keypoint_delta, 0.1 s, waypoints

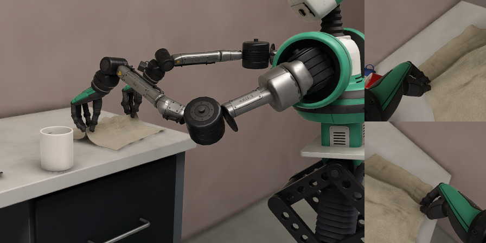R -160 376 1575, -6 99 -10, -87 0 49, 0, tips 15 40 124, 22 52 126, 4 57 123, -13 49 122, -27 51 109. L -265 375 1380, 1 100 0, 88 -1 -48, 0, tips 16 -38 126, 22 -51 126, 5 -52 126, -12 -48 122, -28 -49 109. Camera 420, 1 24 97, 100 -4 0

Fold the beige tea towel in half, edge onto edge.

R499496501501500498501500499t504529486i497480491m500497499r500500500l500500500 L501497501498500498499500499t503465483i497518492m500510495r500500500l500500500
